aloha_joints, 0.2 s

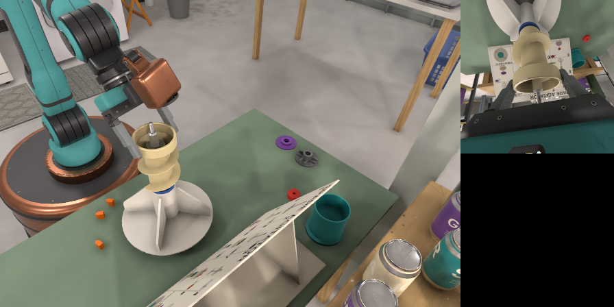R joints 15 -6 108 8 42 -13, 703 -145 288, 59 -6 -80, 10 100 0, 85. Base. Camera 1092 -475 724, -39 61 -69, 84 55 2
[0.253, -0.112, 1.886, 0.141, 0.737, -0.231, 0.78, 0.000, 0.000, 0.000]

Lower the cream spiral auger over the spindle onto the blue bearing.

[0.254, -0.109, 1.894, 0.150, 0.725, -0.237, 0.74, 0.000, 0.000, 0.000]
